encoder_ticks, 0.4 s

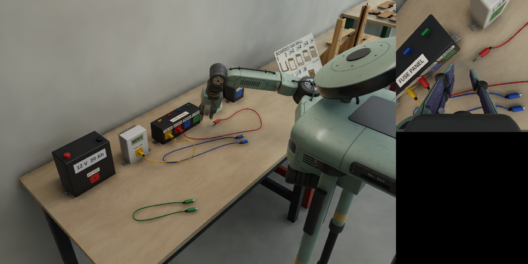R joints 65 106 -76 106 94 -88 85, 756 -91 910, 32 -8 -95, -63 -76 -15, 34. Torso joints 550. Base. Camera -128 876 1767, 56 -58 -59, -72 -69 -1
2786,3260,1181,3253,3113,1047,3010,34,550,0,0,2048

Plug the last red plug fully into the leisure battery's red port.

2734,3288,1088,3093,3162,952,3219,34,550,0,0,2048
